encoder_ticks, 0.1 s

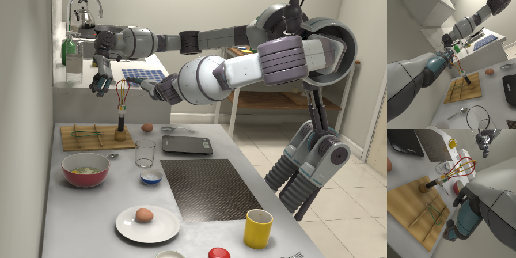R joints 86 47 -62 72 -69 69 77, 845 -271 183, 42 16 -89, -31 95 2, 28, tips 24 25 134, 25 92 135, 9 54 93. L joints 124 52 -124 116 23 2 61, 660 35 240, 21 -43 -88, -37 80 -48, 35, tips 73 -128 92, 38 -177 119, 6 -190 125. Torso joints 482. Base. Camera 853 1611 808, -23 -90 -37, -97 20 11
3030,2578,1340,2871,1260,2828,2921,28,24,25,134,25,92,135,9,54,93,3463,2636,637,3363,2313,2072,2743,35,73,-128,92,38,-177,119,6,-190,125,482,0,0,2048

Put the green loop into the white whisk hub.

3064,2514,1300,2784,1240,2878,2995,28,24,24,134,24,92,135,9,54,92,3462,2637,637,3363,2313,2073,2743,35,73,-128,92,38,-177,120,6,-189,126,482,0,0,2048
